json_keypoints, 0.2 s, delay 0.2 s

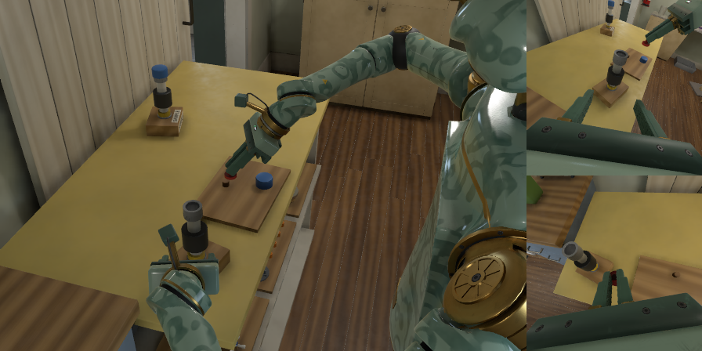R 538 -213 216, 58 29 -76, 45 -89 0, 10. L 518 56 193, 34 -80 -50, -92 -39 0, 72. Base. Camera 183 651 894, 25 -76 -60, -95 -32 2
{"right": {"points": [468.6, -247.7, 307.6, 531.1, -199.9, 215.8, 544.7, -226.8, 215.9]}, "left": {"points": [476.4, 151.5, 252.6, 475.4, 37.8, 192.7, 559.9, 74.2, 192.9]}, "base": [0.0, 0.0, 0.000]}

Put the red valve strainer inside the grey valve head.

{"right": {"points": [477.8, -177.5, 331.7, 534.6, -124.4, 239.8, 546.4, -140.5, 239.9]}, "left": {"points": [476.4, 151.4, 252.7, 475.3, 37.7, 192.8, 559.8, 74.0, 193.0]}, "base": [0.0, 0.1, 0.000]}
